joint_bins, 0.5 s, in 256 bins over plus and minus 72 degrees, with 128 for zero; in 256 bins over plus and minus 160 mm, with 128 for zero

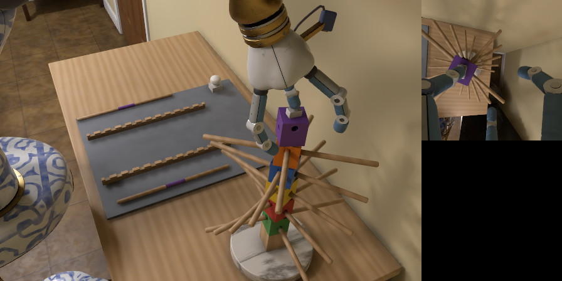R joints 15 28 -27 62 15 69 71, 577 -310 415, 34 -21 -92, -36 -93 8, 94, tips 0 -55 146, 47 27 147, -48 28 147. Torso joints 574. Base. Camera 284 -680 807, 28 67 -68, 92 -38 0

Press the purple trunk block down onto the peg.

128 127 128 125 128 131 128 171 128 128 129 128 128 128 128 128 128 128 128 128 128
